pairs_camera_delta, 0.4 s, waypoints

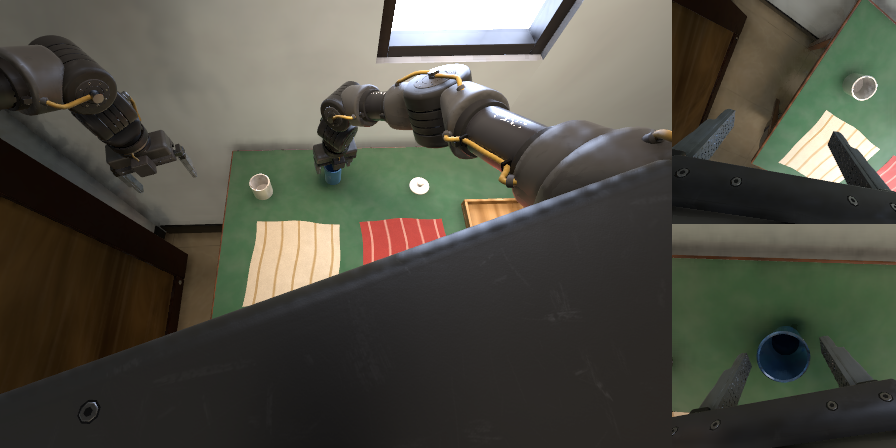R -9 -174 938, -6 22 97, 96 -27 12, 81. L -385 -102 710, 0 41 91, 94 -31 14, 110. Base. Head -20 66. Camera 862, 0 -41 -91

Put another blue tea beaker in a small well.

R: position x=-1 y=+5 z=+20 rotation rx=+0.2 ry=+0.0 rz=+0.0 | L: position x=+0 y=+0 z=+0 | head pan=+0.1 tilt=-0.1
